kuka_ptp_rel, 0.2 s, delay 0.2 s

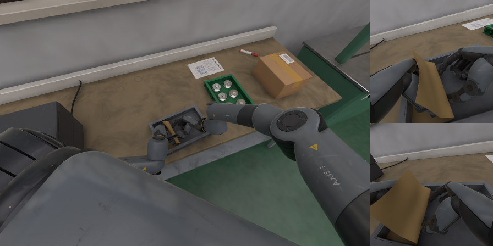R joints 76 -2 -123 45 -153 -25 -55, 429 211 844, -54 47 -70, 70 71 -7, 34, tips 17 12 124, 27 81 125, 6 44 69, -13 41 61. L joints -11 49 -52 112 -25 -67 137, 396 238 839, 31 -23 -92, -53 -84 3, 57, tips 17 3 124, 28 -96 125, 6 -44 75, -13 -40 67. Torso joints 805. Camera 111 27 1544, 47 21 -86, 41 -91 0

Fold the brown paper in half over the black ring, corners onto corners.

R: PTP_REL {A1 0.26, A2 0.12, A3 0.11, A4 0.55, A5 0.24, A6 0.09, A7 0.09}
R: GRIP(33.0)
R: SET_middle({middle_x 0.0, middle_y -0.2, middle_z 0.9})
R: SET_ring({ring_x 0.0, ring_y -1.0, ring_z 1.2})
L: GRIP(54.5)
